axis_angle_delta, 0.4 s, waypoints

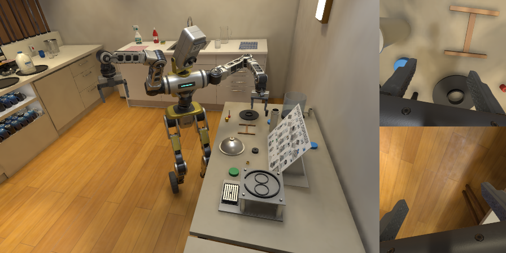R 345 -429 461, 0 0 -100, -10 100 0, 110. L 258 459 160, 5 -3 -100, -60 -80 0, 76. Base. Camera 1461 -297 941, -82 18 -55, 26 96 -8

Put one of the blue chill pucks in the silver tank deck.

right position: 0.0 0.0 0.0
left position: -1.9 7.2 -2.8; rotation: 0.02 0.07 1.00 27.9
base: 0.0 0.0 0.0
